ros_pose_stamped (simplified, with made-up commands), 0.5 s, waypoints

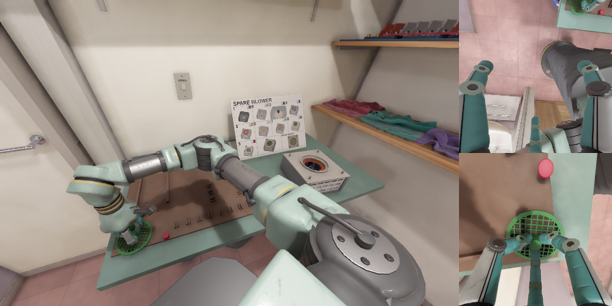R 475 9 30, 0 0 -100, -41 91 0, 15, tips 0 -15 146, 13 7 146, -15 8 146. L 319 267 346, 0 0 -100, 22 -98 0, 142, tips 0 82 147, 71 -41 147, -71 -41 147. Base. Head -42 36. Camera 91 -57 527, 60 -54 -59, -67 -74 0
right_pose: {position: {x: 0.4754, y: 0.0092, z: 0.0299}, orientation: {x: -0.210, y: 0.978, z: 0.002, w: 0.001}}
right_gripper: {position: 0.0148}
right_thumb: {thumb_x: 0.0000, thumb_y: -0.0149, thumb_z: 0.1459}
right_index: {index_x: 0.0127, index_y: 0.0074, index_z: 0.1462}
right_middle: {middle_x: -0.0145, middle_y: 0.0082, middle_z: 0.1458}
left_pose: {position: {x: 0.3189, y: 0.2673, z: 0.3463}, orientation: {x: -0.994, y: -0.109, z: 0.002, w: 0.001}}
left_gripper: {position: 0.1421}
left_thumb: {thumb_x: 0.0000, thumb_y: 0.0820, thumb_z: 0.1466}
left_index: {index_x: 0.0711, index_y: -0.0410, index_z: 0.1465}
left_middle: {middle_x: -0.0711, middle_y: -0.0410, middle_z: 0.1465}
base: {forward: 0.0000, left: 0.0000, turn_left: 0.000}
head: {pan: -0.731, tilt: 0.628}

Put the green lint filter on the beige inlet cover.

right_pose: {position: {x: 0.4568, y: -0.0438, z: 0.0938}, orientation: {x: -0.216, y: 0.976, z: 0.001, w: 0.000}}
right_gripper: {position: 0.0004}
right_thumb: {thumb_x: 0.0000, thumb_y: -0.0026, thumb_z: 0.1398}
right_index: {index_x: -0.0036, index_y: -0.0018, index_z: 0.1369}
right_middle: {middle_x: 0.0016, middle_y: -0.0009, middle_z: 0.1367}
left_pose: {position: {x: 0.3188, y: 0.2674, z: 0.3463}, orientation: {x: -0.994, y: -0.109, z: 0.002, w: 0.001}}
base: {forward: 0.0000, left: 0.0002, turn_left: 0.000}
